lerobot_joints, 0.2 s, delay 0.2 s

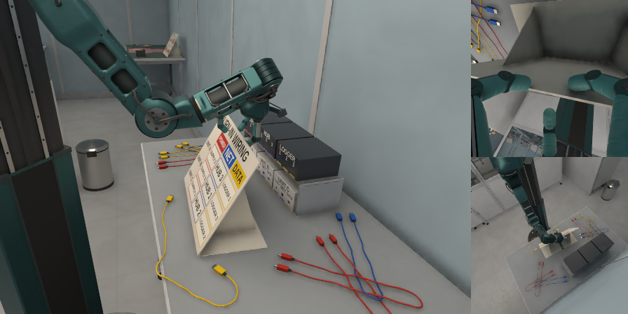R joints -39 27 88 52 -97 152, 313 366 256, -46 8 -88, 3 -99 -10, 53, tips 0 -35 141, 30 17 140, -30 17 140. Torso joints 845. Base. Camera 659 -443 596, -35 83 -42, 91 40 3
{"j1.pos": -39.0, "j2.pos": 27.4, "j3.pos": 87.6, "j4.pos": 51.6, "j5.pos": -96.9, "j6.pos": 151.8, "grip.pos": 36, "thumb_x.pos": 0.0, "thumb_y.pos": -34.9, "thumb_z.pos": 140.5, "index_x.pos": 30.2, "index_y.pos": 17.5, "index_z.pos": 140.4, "middle_x.pos": -30.2, "middle_y.pos": 17.4, "middle_z.pos": 140.3, "t1.pos": 845.0, "forward.pos": 0.0, "left.pos": 0.0, "turn_left.pos": 0.0}

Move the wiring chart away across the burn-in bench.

{"j1.pos": -39.5, "j2.pos": 25.0, "j3.pos": 87.5, "j4.pos": 51.1, "j5.pos": -94.7, "j6.pos": 149.7, "grip.pos": 36, "thumb_x.pos": 0.0, "thumb_y.pos": -35.5, "thumb_z.pos": 140.8, "index_x.pos": 29.9, "index_y.pos": 17.5, "index_z.pos": 140.2, "middle_x.pos": -30.3, "middle_y.pos": 17.7, "middle_z.pos": 140.4, "t1.pos": 845.0, "forward.pos": 0.0, "left.pos": 0.0, "turn_left.pos": 0.0}
